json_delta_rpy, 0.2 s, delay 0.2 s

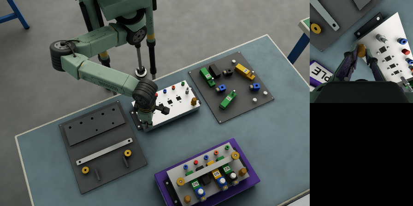R 644 -104 68, 0 0 -100, -80 60 0, 21. Base. Camera 1079 -246 1149, -41 17 -90, 41 91 -2

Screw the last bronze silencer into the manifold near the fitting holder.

{"arm": {"position": {"x": 0.4, "y": -2.1, "z": -0.1}, "rotation": {"roll": 0.0, "pitch": 0.0, "yaw": -25.2}, "grip": 0.00}}
